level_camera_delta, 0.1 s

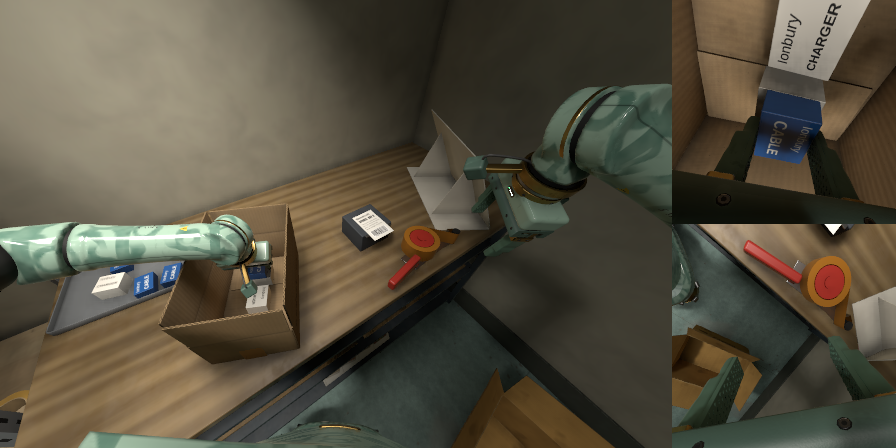R 274 294 283, 2 96 27, 6 -27 96, 80. L -211 503 347, -5 92 38, -99 0 -15, 44. Base. Head 3 45. Camera 577, 0 71 71, 100 0 0

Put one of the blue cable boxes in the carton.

R500500500 L501504500500500500490 B500500500
